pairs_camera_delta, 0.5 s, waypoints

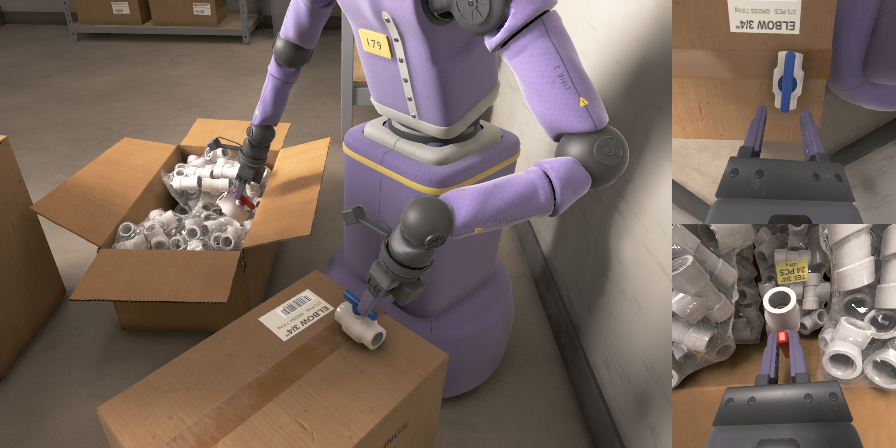R -244 -79 1305, -39 75 53, 7 -55 83, 11. L 61 113 758, -29 65 70, 78 -27 57, 38. Camera 913, 0 -83 -56

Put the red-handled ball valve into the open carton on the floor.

R: position x=+4 y=+13 z=+7 rotation rx=+0.0 ry=+0.0 rz=+0.2 grip=+19 | L: position x=+0 y=+0 z=+0
